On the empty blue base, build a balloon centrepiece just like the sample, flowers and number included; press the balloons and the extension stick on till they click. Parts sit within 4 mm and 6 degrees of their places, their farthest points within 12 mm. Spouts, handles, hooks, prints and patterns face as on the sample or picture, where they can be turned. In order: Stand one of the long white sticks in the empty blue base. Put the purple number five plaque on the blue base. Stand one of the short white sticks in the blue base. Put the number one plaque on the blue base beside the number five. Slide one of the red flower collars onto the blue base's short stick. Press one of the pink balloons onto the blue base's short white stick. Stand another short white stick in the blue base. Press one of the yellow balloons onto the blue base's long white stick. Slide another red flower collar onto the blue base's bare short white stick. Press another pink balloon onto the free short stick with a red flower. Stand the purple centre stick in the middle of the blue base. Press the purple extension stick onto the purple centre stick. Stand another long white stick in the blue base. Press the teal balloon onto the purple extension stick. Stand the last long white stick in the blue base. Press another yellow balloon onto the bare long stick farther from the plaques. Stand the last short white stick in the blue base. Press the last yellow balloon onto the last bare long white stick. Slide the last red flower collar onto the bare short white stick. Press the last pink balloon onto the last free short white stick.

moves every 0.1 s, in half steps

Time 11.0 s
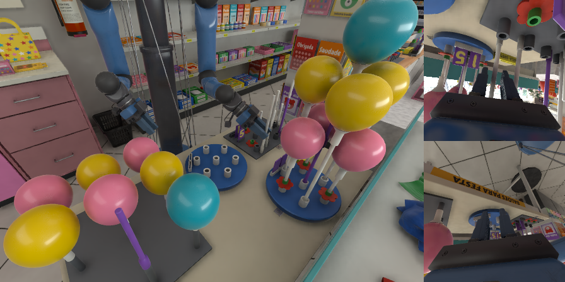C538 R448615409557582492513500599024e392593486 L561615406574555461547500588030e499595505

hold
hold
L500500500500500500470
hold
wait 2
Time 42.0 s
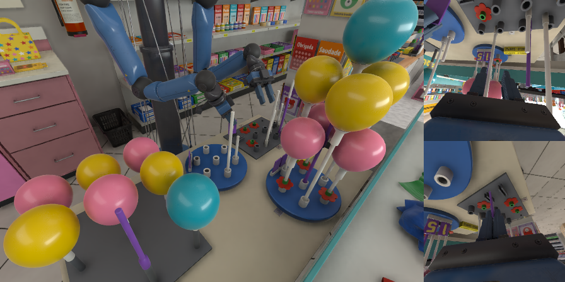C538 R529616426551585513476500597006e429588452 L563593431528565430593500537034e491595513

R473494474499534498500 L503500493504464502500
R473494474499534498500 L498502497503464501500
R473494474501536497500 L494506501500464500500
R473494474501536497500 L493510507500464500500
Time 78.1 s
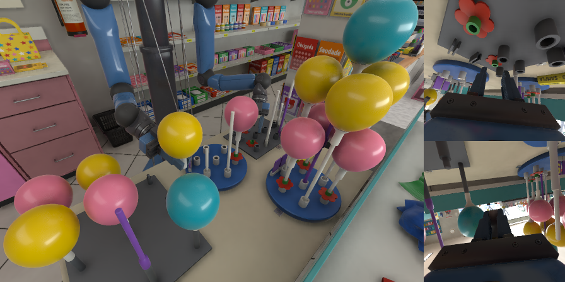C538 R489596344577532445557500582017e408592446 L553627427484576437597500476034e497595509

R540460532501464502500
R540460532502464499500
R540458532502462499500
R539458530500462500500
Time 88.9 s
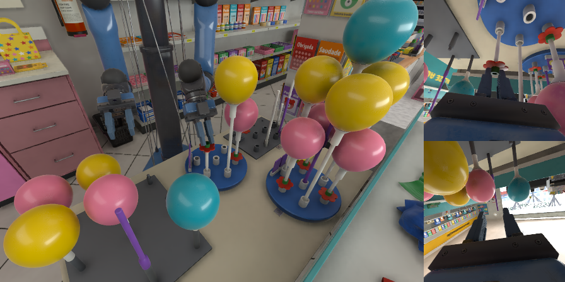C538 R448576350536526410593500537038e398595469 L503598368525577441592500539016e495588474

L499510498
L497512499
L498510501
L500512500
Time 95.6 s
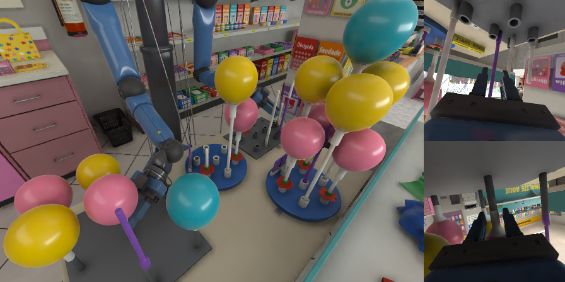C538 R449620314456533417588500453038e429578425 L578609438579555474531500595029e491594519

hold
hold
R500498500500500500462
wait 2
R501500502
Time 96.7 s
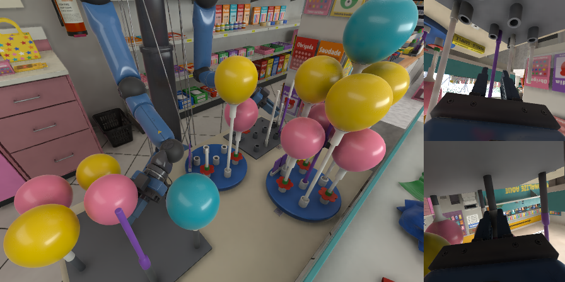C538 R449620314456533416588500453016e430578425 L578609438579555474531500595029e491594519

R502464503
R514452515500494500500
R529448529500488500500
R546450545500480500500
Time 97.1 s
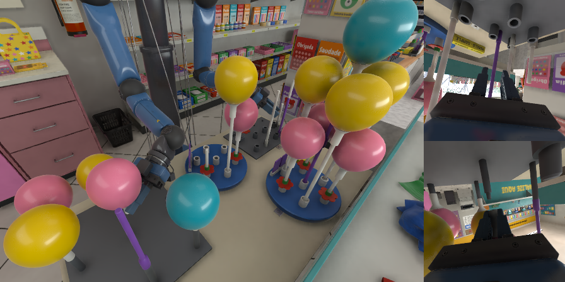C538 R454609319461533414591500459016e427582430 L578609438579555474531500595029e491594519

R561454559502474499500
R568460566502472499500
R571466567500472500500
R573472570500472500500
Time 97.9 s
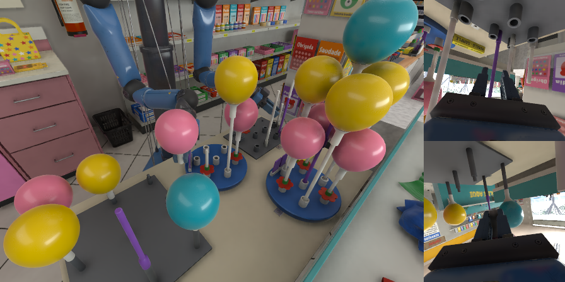C538 R486596350501533406600500501016e421590450 L578609438579555474531500595029e491594519

R576492571498474501500
R567500567500476500500
R556508557499478498500
R540512543500484500500
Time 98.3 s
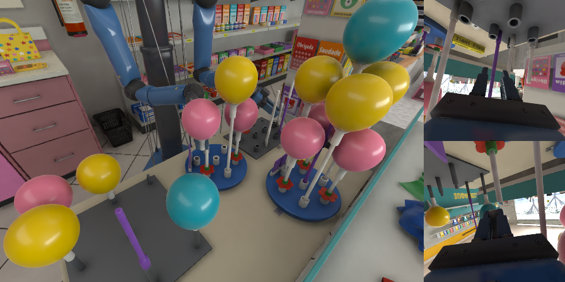C538 R500597364517532407598500519016e420592455 L578609438579555474531500595029e491594519

R526510531500488500500
R515506517
hold
hold
hold
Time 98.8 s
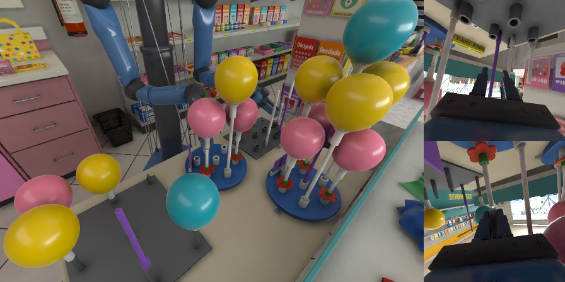C538 R503598367521532408597500522016e419592457 L578609438579555474531500595029e491594519

R499504498 L511506495
R499510498 L524516493
R500512500 L529520490499500498500
R500512500 L530520488
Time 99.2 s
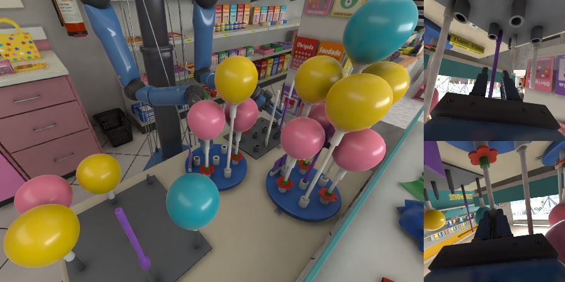C538 R502600367521532408598500522016e419592457 L583612436580555474531500595029e492594517

R500512500 L527518491
R498512501 L520514495
hold
L502500499
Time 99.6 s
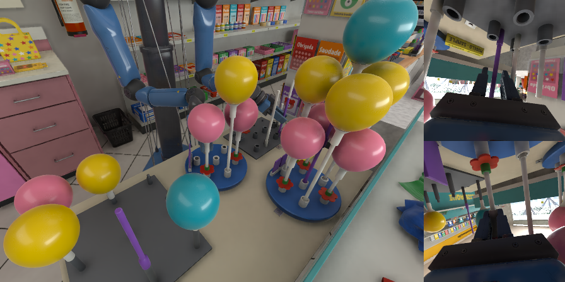C538 R502602367521532408597500522016e419592457 L587615435580554474531500595029e494595514

R500500500
hold
hold
R499506503
R499514503
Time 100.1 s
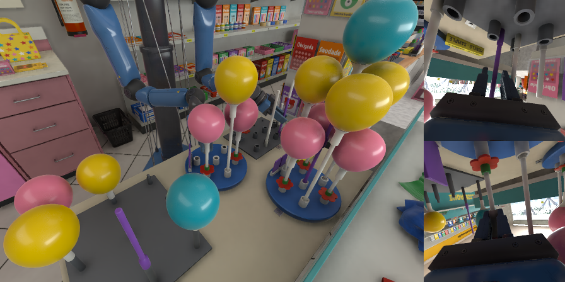C538 R502603367521532408597500522016e419592457 L587615434580554474531500595029e494595514

R497524499504500502500
R498530497507500503500
R496540498508500502500
R495550496509502504500
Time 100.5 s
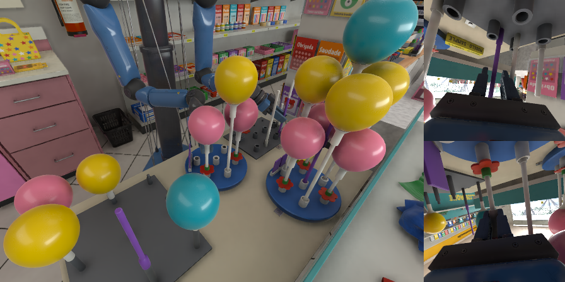C538 R502604367521532408597500522016e419592457 L587614435580554473531501595029e494594514

L502504496
R495550496
hold
R495550496512500504500
hold
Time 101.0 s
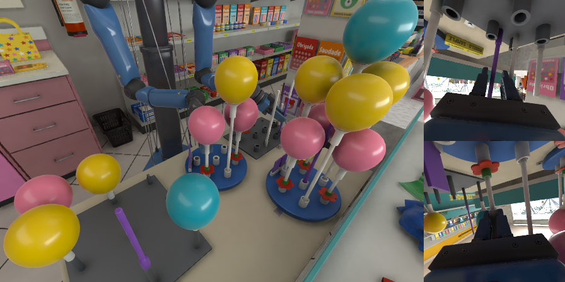C538 R502605367521532407598500522016e419592457 L587614436580554473531501595029e494595514

hold
R495536496509500504500
R498522497507500503500
R499512498505500501500
R500504500503500501500
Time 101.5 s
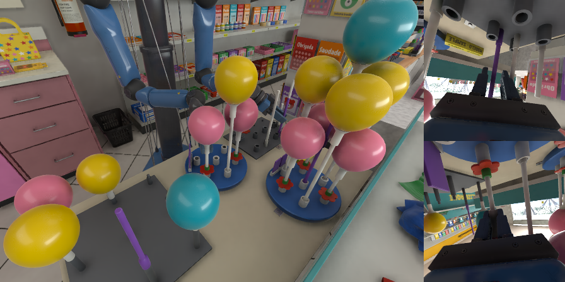C538 R502604367521532408598500522016e419592457 L587615435580554474531500595029e494595514

hold
hold
R500500500500500500500
hold
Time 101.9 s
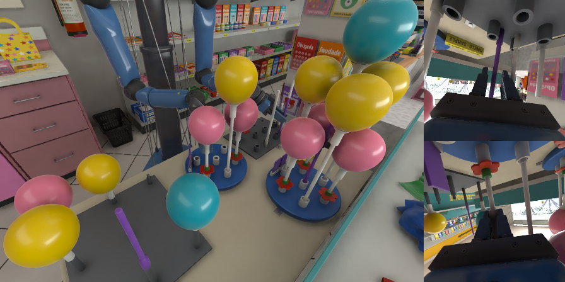C538 R502604367521532408598500522016e419592457 L587615435580554474531500595029e494595514

R500500500
hold
R500500500500500500510 L500500500500500500470
R500500500500500500505
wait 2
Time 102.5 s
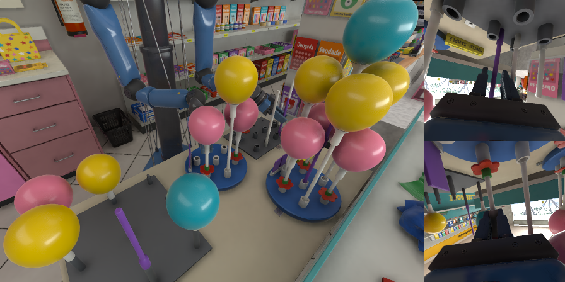C538 R502604367521532408598500522020e419592457 L587615435580554474531500595029e494595514

hold
hold
hold
hold
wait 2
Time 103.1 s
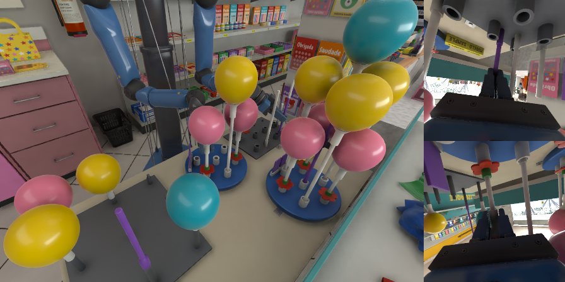C538 R502604367521532408598500522021e419592457 L587615435580554474531500595008e494595514

R498500501500500500513 L500482500
R498500504 L497464499
R496498516 L492454498
R491496531503498501500 L480452494500502500500
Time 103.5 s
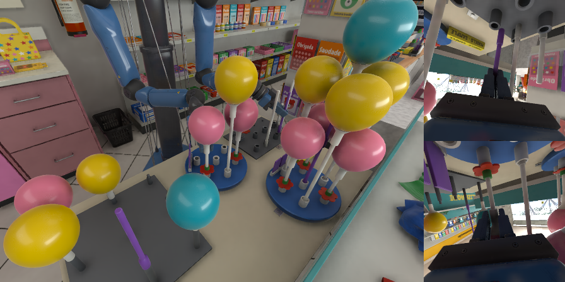C538 R502604370521533408597500522028e418592458 L586607434580554474531500595008e494595513

R481494542 L450460484500508500500
R466492540503496501500 L422474475500512500500
R442494509505490501500 L407484470500514500500
R422496472510486501500 L403490468500514500500
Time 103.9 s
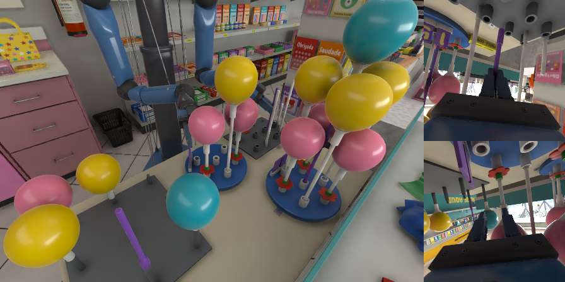C538 R492603374526537411596500528034e408594462 L568601429577554467540500592008e494594517

R423488444511486503500 L402492466500514500500
R436478426507486503500 L403492463500516500500
R450470418507488503500 L405490459500516500500
R460466415507492503500 L406492457501516502500
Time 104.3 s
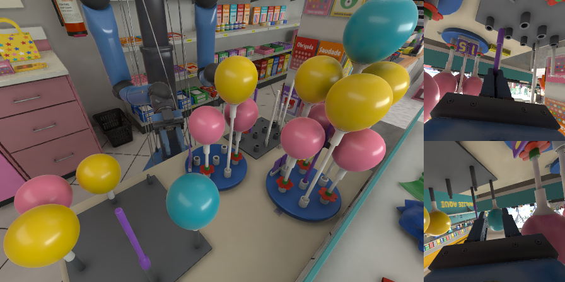C538 R479599360533542416593500537034e404595462 L549600421574554459549500587008e496594520

R468468409504492502500 L406492454501516502500
R473472406504492502500 L406494450500516500500
R480474402507492503500 L408498446500518500500
R486476401507492503500 L412502441500518500500
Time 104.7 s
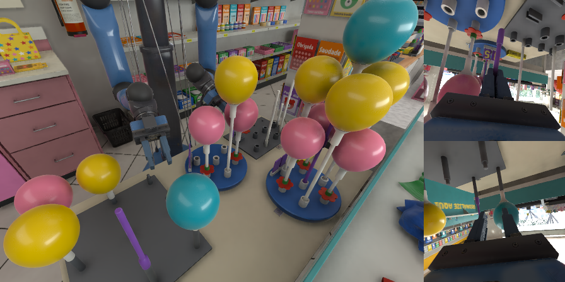C538 R473591336538547420590500543034e410592449 L526598409567554450560499580008e499595513

R489480401507492503500 L422508430500518500500
R491482400507492503500 L433512421499518503500
R491480400504492502500 L451514420499516503500
R489480401504494502500 L469514425501514502500
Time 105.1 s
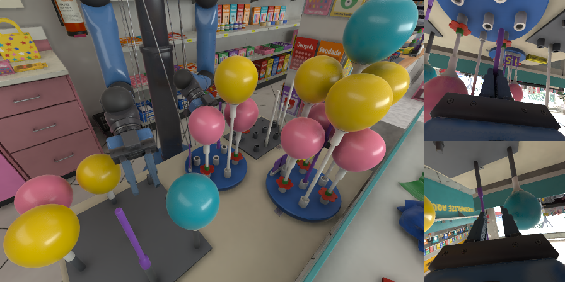C538 R471587313542551425587500549034e416585429 L513601392560555442570500572008e496595501

R490482410505494504500 L483512442500512500500
R492484421505494504500 L494508459500508500500
R493486439504494502500 L497504480
R495488456503496501500 L500500496
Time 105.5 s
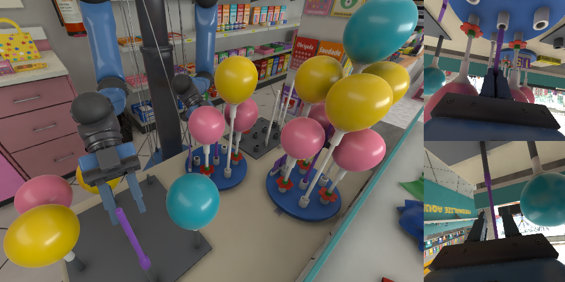C538 R469584296544554429585500553034e418574412 L512603384557555439573500568008e495594494

R496494479
hold
hold
hold
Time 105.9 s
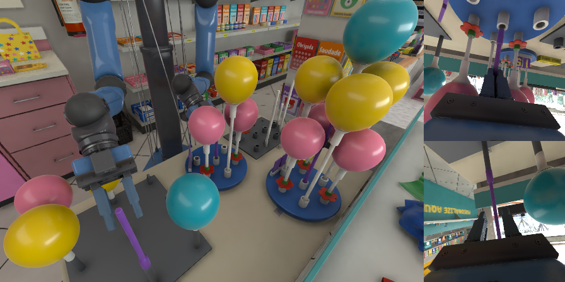C538 R469584295545554429585500553034e418572410 L512602384557555439573500568008e495594494

hold
hold
R508508490 L501504502
R514516480 L501510502
R517518473 L502514499498502501500
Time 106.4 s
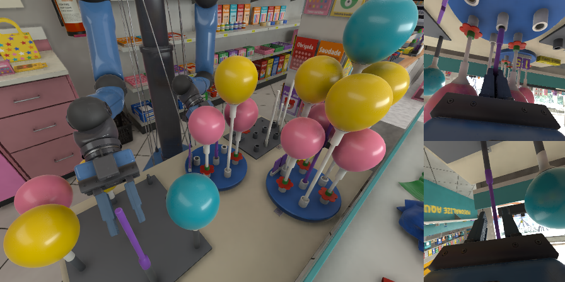C538 R471586293545554429585500553034e419570408 L512604384557555439573500569008e495594495

R517520471 L502516499
R516518476 L500524500500500500500
R511512484 L498532501
R506506491 L501540502503500501500
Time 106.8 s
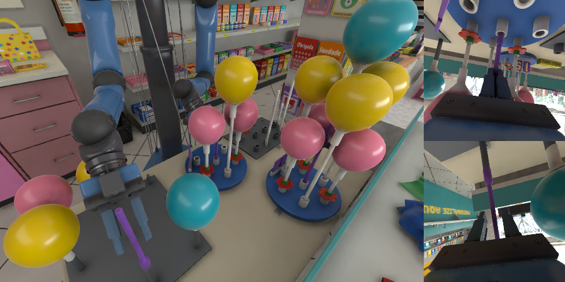C538 R474589287545554429585500553034e421565404 L512608384557555439573500568008e495594496

L503542501504500502500
L503532501
L503520501504500502500
L501514502
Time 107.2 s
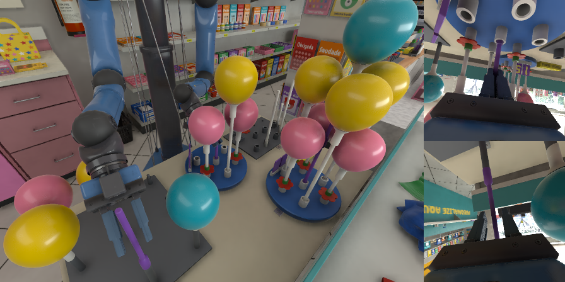C538 R474589287545554429585500553034e421565404 L512611384557555439573500568008e496594497

L501506502503500501500
R501502497
hold
hold
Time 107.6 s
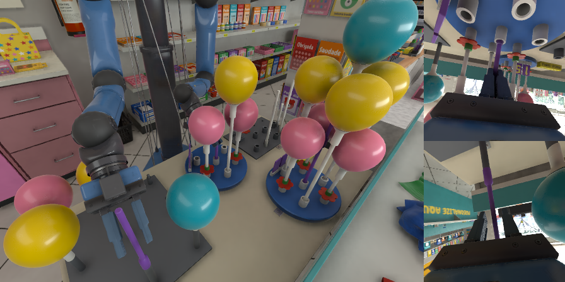C538 R474590287545554429585500553034e421565404 L512611384557555439573500568008e496594497

L501506502501500502500
hold
hold
hold
hold
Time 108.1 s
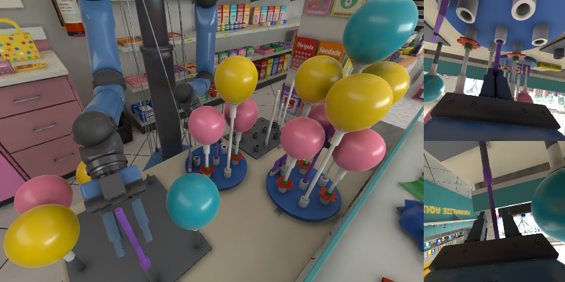C538 R474590287545554429585500553034e421565404 L512611384557555438573501568008e496594497

R501502497
hold
R502500499
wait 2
L500500500500500500500
hold
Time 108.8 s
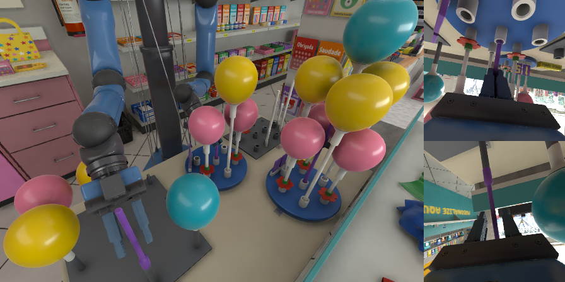C538 R474590287545554429585500553034e421565403 L512611384557554438573500568008e496594497

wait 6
R500500500500500500466 L500500500500500500521
hold
R500498500
hold
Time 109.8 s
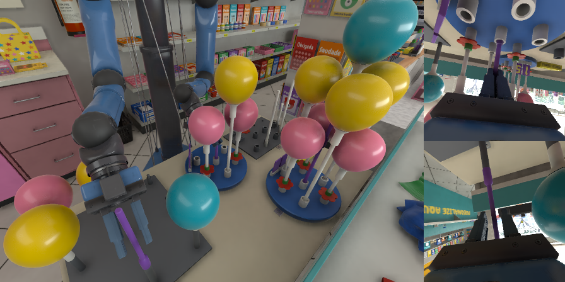C538 R474590287545554429585500553025e421565403 L512611384557555438573500568008e496594497

hold
hold
hold
hold
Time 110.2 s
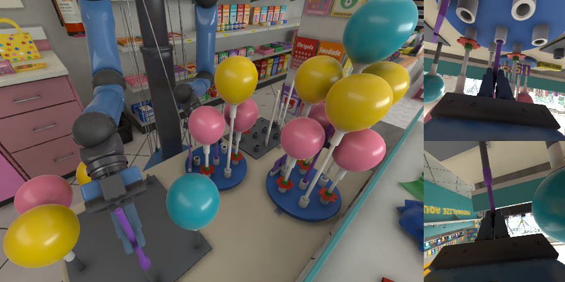C538 R474590287545554429585500553009e421565403 L512611384557555438573500568020e496594497

hold
hold
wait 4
R499500503
hold
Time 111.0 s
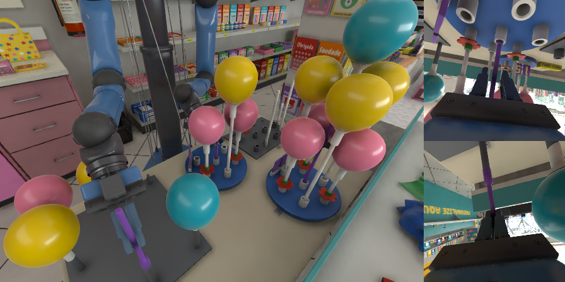C538 R474590287545554429585500553009e421565404 L512611384557555438573500568029e496594497

hold
R498496501 L498498504
R498482501 L490496511503500501500
R500464504 L481494523
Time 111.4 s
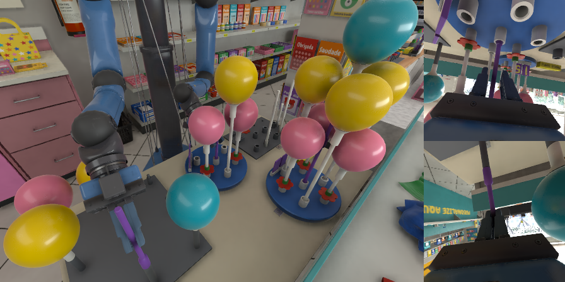C538 R474588287545554429585500553009e421565404 L511611385557555439573500568029e496594498

R502450522 L475488536500498500500
R503446547501500502500 L480484547500496500500
R505454574 L512488558500490500500
R507464589503500501500 L549494566500484500500
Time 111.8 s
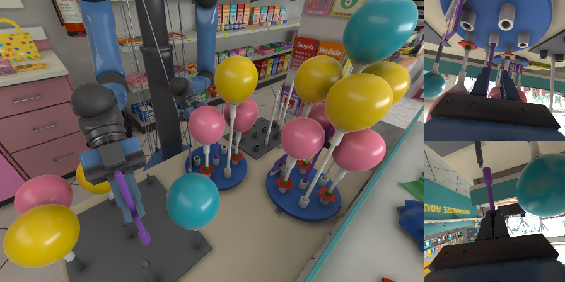C538 R475578297544555429585500553009e421570409 L509608395559555441571500571029e497595504

R508472598 L575498565500480500500
R509474603504498502500 L583500559500478500500
R506474602 L585502556500478500500
R505474600504500502500 L585502556499478498500
